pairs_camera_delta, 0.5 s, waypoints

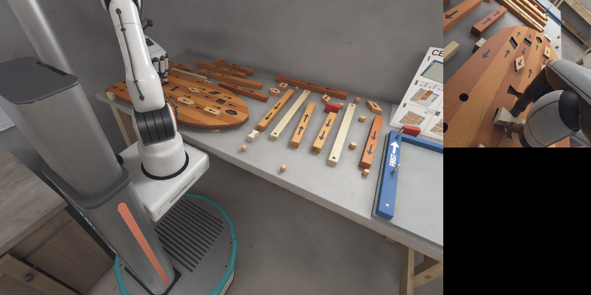R -292 -339 1057, 0 72 69, 81 40 -43, 2, tips 22 48 176, 23 79 178, 9 64 89, -14 61 80, -31 59 72. Base. Camera 1409, -1 -73 -69

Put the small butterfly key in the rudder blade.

position x=+5 y=+8 z=+5 rotation rx=-0.2 ry=-0.1 rz=-0.6 grip=-2 thumb thumb_x=+3 thumb_y=+13 thumb_z=-4 index index_x=+2 index_y=-13 index_z=-4 middle middle_x=+0 middle_y=-1 middle_z=+0 ring ring_x=+0 ring_y=+0 ring_z=+0 little little_x=+1 little_y=+0 little_z=+0 | base forward=+0 left=+0 turn_left=+0.0
